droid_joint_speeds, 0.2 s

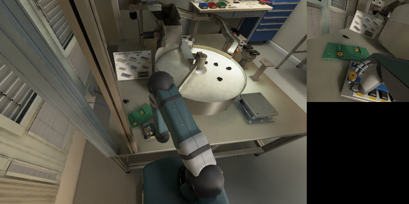R joints -21 60 136 -58 32, 412 167 55, 3 35 -94, 100 -7 0, 34, tips 16 22 124, 24 71 125, 6 72 125. Torso joints 723. Base. Camera 15 167 919, 62 -5 -79, -8 -100 0

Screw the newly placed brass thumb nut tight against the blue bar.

[-0.01, -0.18, 0.08, 0.11, -0.13, 0.65, -0.004, -0.005, 0.000, 0.000, 0.000, 0.000, 0.000, 0.000, 0.000, 0.000, 0.000, 0.000, 0.00]
